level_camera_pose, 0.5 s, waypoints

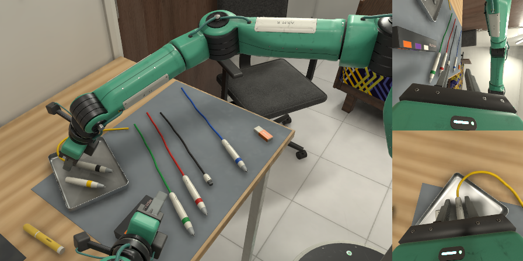R -341 710 650, -45 89 10, 23 0 97, 35. L -81 607 429, 23 29 93, 32 -92 21, 38. Camera 737, 0 68 73, 100 0 0
R415677413455589510523500597035 L480652357523529593532408521038

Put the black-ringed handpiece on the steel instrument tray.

R420658412455589510523500597035
